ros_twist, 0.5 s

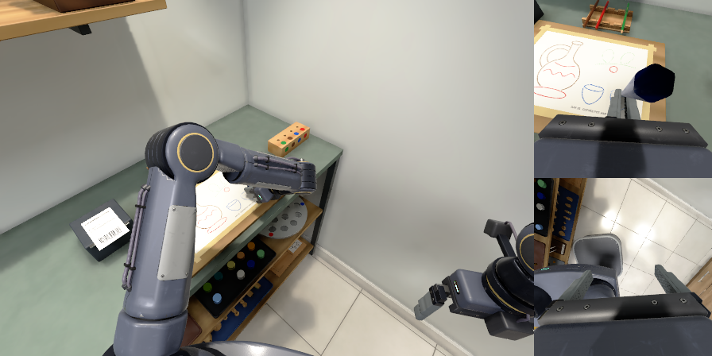R 241 -271 165, 0 0 -100, 0 -100 0, 110. L 563 178 44, 30 71 -64, 92 -39 0, 6. Base. Camera 52 16 627, 69 14 -71, 20 -98 0

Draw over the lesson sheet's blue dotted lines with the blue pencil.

right_twist: {linear: {x: 0.000, y: 0.000, z: 0.000}, angular: {x: 0.00, y: 0.00, z: 0.00}}
right_gripper: {position: 0.110}
left_twist: {linear: {x: -0.009, y: 0.021, z: -0.011}, angular: {x: 0.00, y: 0.00, z: 0.00}}
left_gripper: {position: 0.000}
cmd_vel: {linear: {x: 0.000, y: 0.000}, angular: {z: 0.000}}
